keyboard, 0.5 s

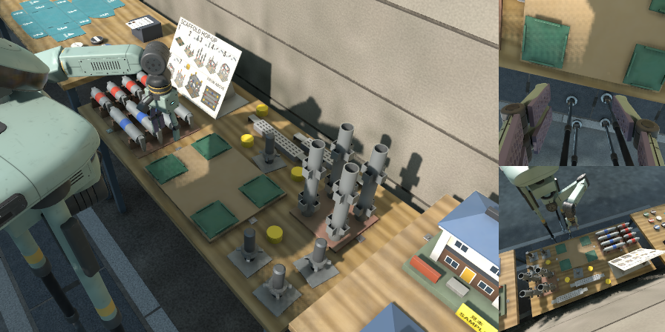R -246 810 996, -1 100 0, 79 1 -61, 66. Base. Camera 1770, 0 69 72, 100 0 0

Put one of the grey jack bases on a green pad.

> d78 f30 s85 e4
